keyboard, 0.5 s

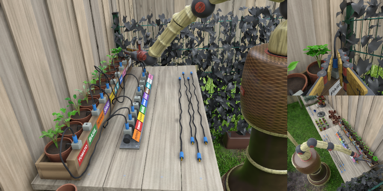R -142 434 1528, -53 5 84, 85 -1 53, 12. Base. Camera 579, -3 45 89, 100 7 0

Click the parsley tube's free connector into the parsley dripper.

> a1 f4 k6 l4 x12
